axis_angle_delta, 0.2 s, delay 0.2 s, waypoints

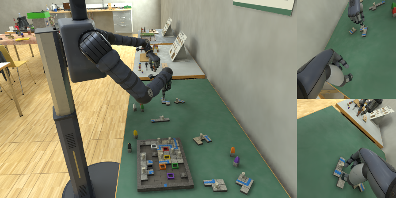R 534 91 68, 0 -1 -100, 39 92 -1, 8, tips 15 30 124, 15 63 126, 6 44 74, -10 40 66, -21 39 60. L 601 400 142, 0 0 -100, -37 93 0, 8, tips 15 -30 124, 15 -64 126, 6 -43 74, -10 -40 66, -21 -39 60. Base. Camera -73 -1124 732, 33 82 -46, 92 -39 -3

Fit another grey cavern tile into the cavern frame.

right position: 1.1 2.5 -1.6; rotation: 0.02 0.03 1.00 1.8; gripper: 0.9; thumb: 0.0 0.1 0.0; index: 0.0 -0.1 0.0; middle: 0.0 0.0 -0.1; ring: 0.0 0.0 0.0; little: 0.1 0.0 -0.1
left position: -0.1 -0.1 0.0; rotation: 0.42 0.13 -0.90 0.8; thumb: 0.0 0.0 0.0; index: 0.0 0.0 0.0; middle: 0.0 0.0 0.0; ring: 0.0 0.0 0.0; little: 0.0 0.0 0.0
base: 0.0 0.0 0.0
